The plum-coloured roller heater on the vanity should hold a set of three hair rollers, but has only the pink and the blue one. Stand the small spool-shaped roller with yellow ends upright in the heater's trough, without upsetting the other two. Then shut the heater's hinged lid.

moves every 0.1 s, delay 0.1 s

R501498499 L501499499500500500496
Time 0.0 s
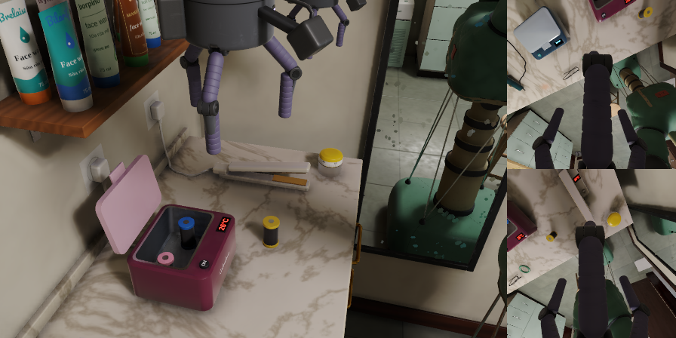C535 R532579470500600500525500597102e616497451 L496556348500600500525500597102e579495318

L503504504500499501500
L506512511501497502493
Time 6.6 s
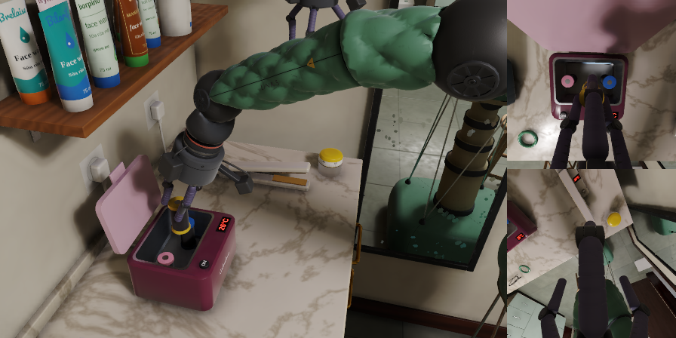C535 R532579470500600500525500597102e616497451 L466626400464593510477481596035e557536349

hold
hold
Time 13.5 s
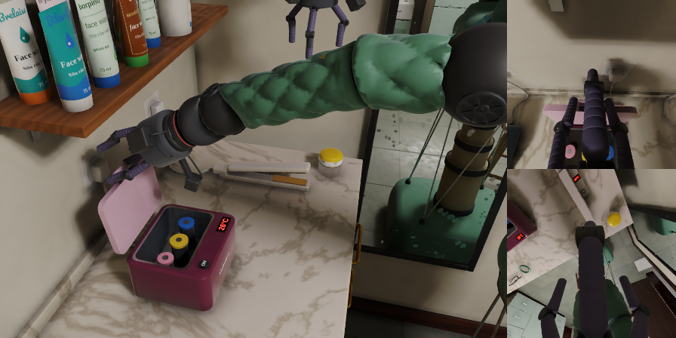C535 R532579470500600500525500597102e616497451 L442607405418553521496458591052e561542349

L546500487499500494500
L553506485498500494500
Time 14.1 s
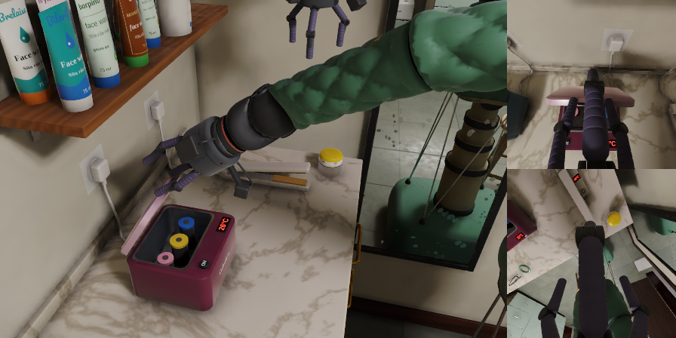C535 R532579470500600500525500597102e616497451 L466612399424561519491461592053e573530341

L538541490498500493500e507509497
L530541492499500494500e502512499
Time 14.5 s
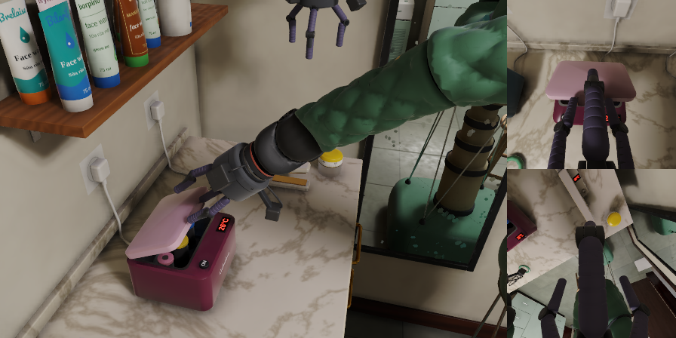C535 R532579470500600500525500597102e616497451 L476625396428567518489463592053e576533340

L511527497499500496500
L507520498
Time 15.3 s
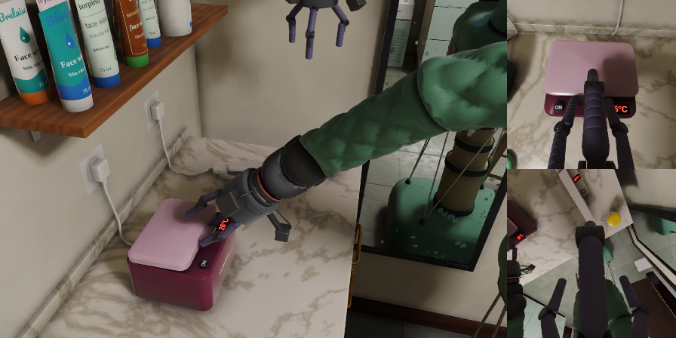C535 R532579470500600500525500597102e616497451 L479635395430570517487464593052e575538340

L502501500
L502501500
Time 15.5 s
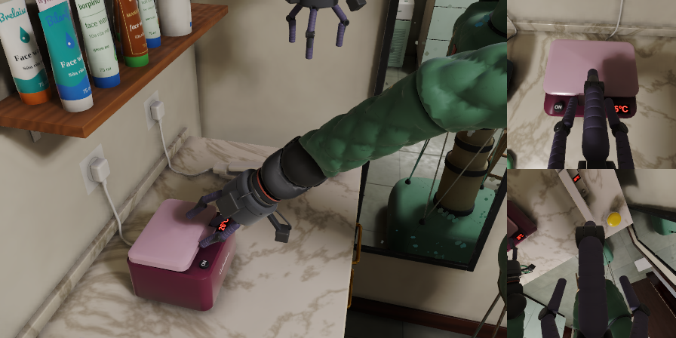C535 R532579470500600500525500597102e616497451 L479635395431570517487465593052e575538341

L502501500
L502501500
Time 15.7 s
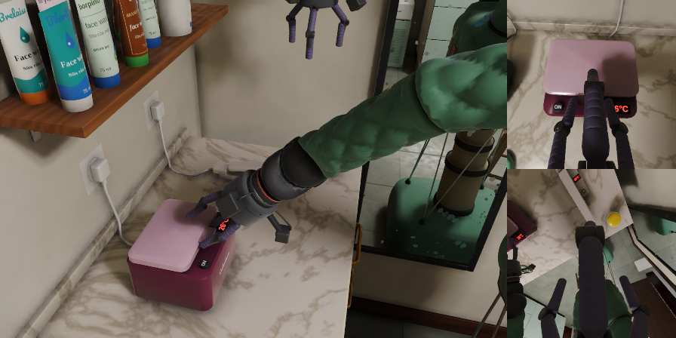C535 R532579470500600500525500597102e616497451 L479635395431570517487465593052e575538341

hold
hold
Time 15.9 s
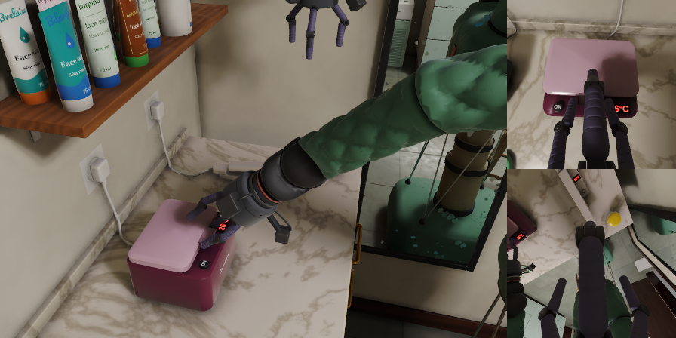C535 R532579470500600500525500597102e616497451 L479636395431570517487465593052e575538341

hold
L502499500500500499511
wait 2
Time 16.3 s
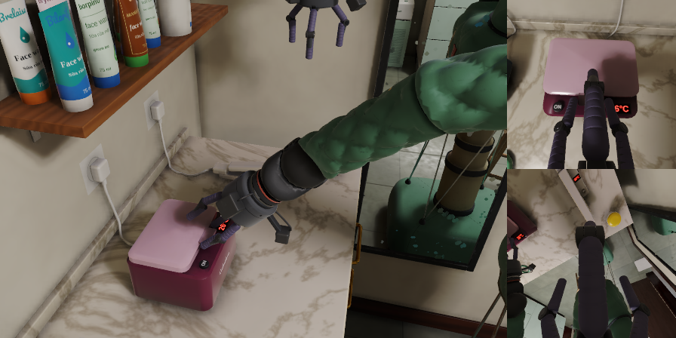C535 R532579470500600500525500597102e616497451 L479636395431570517487465593052e575538341

hold
hold
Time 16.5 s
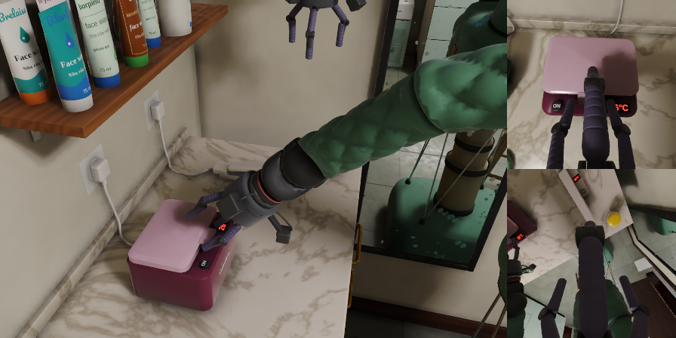C535 R532579470500600500525500597102e616497451 L480636396432571517487465593063e575538341

L500498498
L504493497
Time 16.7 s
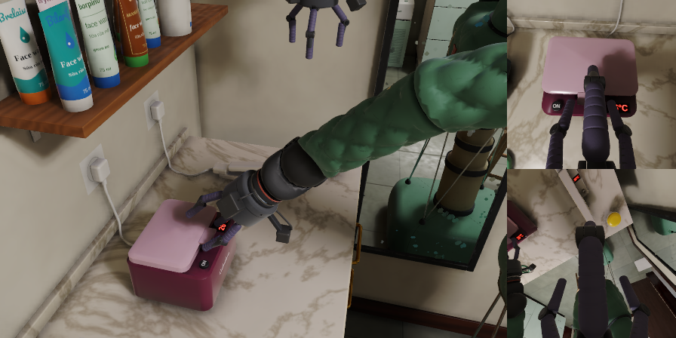C535 R532579470500600500525500597102e616497451 L480636396431571517487465593063e574538341

L511484495
L520470494
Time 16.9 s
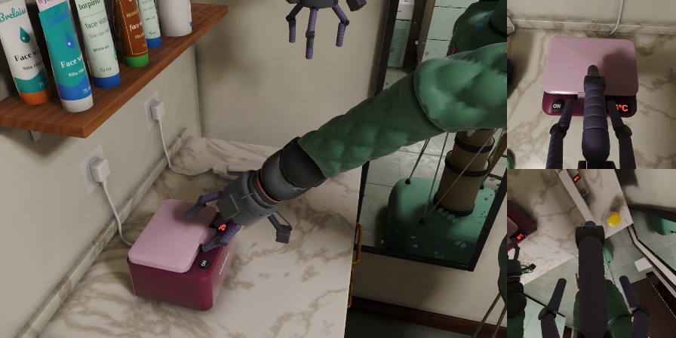C535 R532579470500600500525500597102e616497451 L480636396432571517487465593063e575538341

L527455492
L530448491
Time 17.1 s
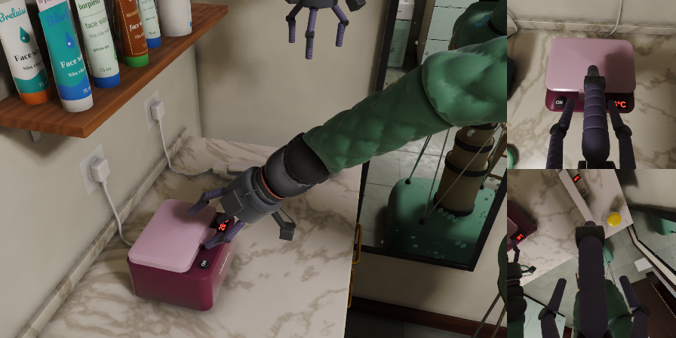C535 R532579470500600500525500597102e616497451 L483631395431571517487465593063e579532338

L529446491
L525452493
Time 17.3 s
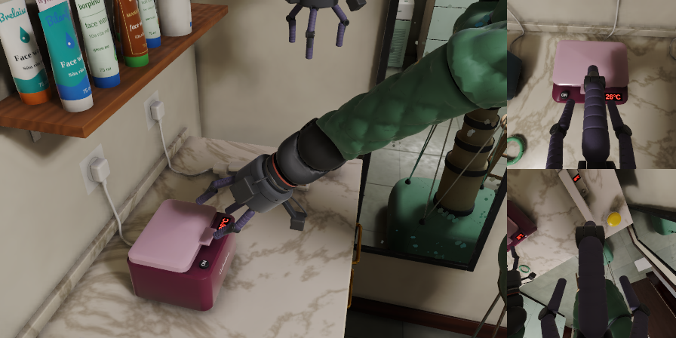C535 R532579470500600500525500597102e616497451 L488622393431570517487465593063e583525335

L520460494
L514471496
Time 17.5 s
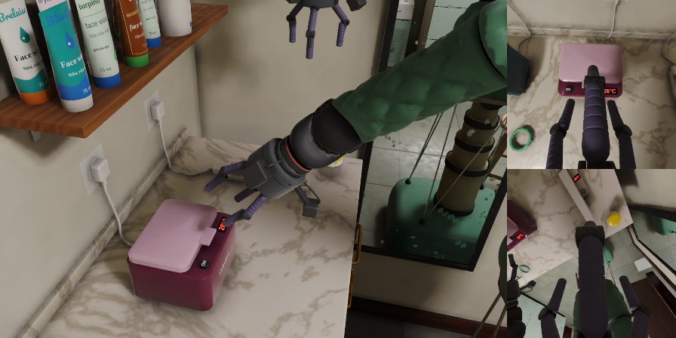C535 R532579470500600500525500597102e616497451 L491617393431570517487465593063e585521334

hold
hold
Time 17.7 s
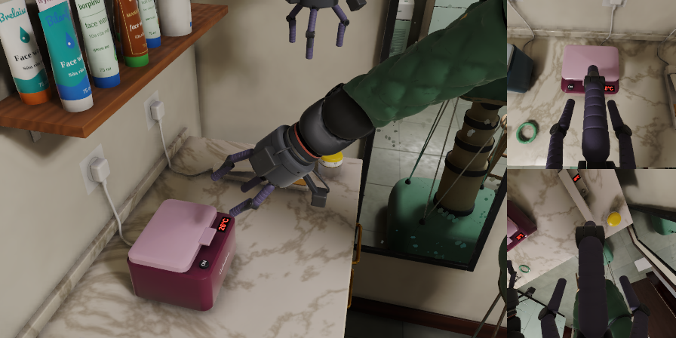C535 R532579470500600500525500597102e616497451 L494611392431571517487465593063e588516332

L502496499
hold
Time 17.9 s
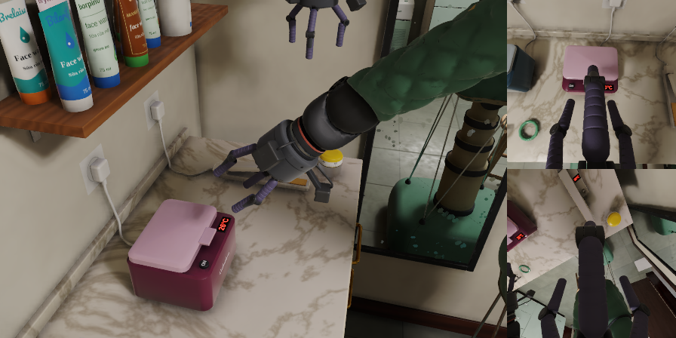C535 R532579470500600500525500597102e616497451 L494610392431571517487465593063e588516332

hold
hold
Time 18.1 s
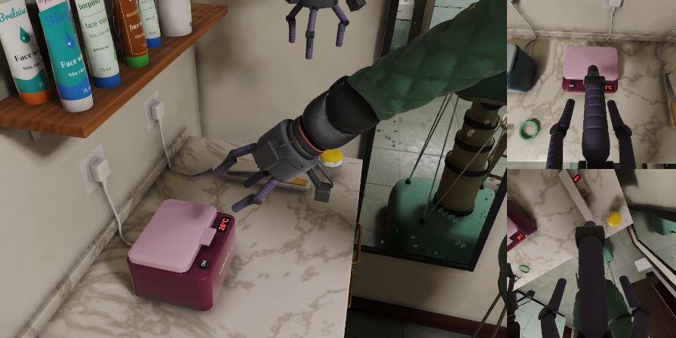C535 R532579470500600500525500597102e616497451 L494610392431571517487465593063e588516332

hold
hold
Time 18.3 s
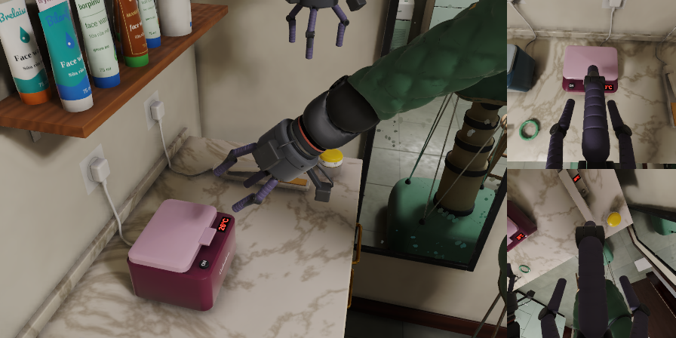C535 R532579470500600500525500597102e616497451 L494610392431571517487465593063e588516332

hold
hold
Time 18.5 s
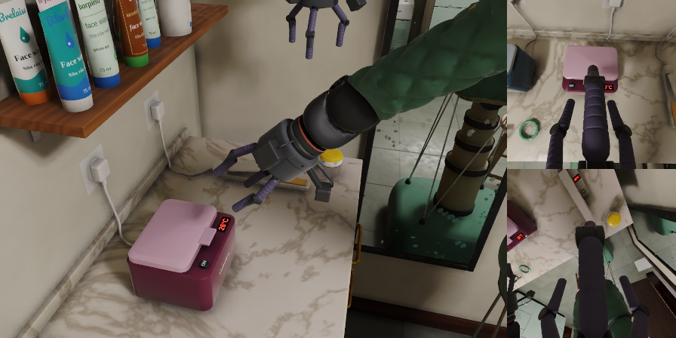C535 R532579470500600500525500597102e616497451 L494610392431571517487465593063e588516332

hold
hold
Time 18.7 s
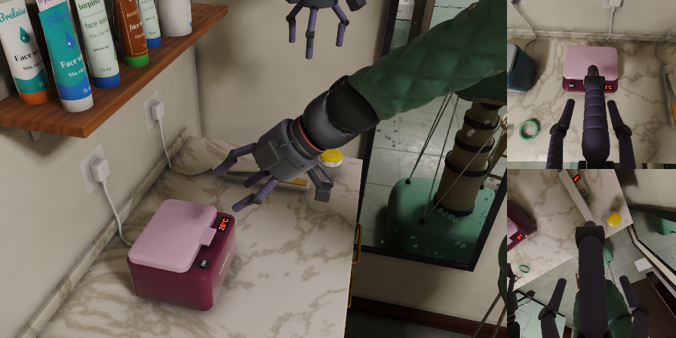C535 R532579470500600500525500597102e616497451 L494610392431571517487465593063e588516332

done
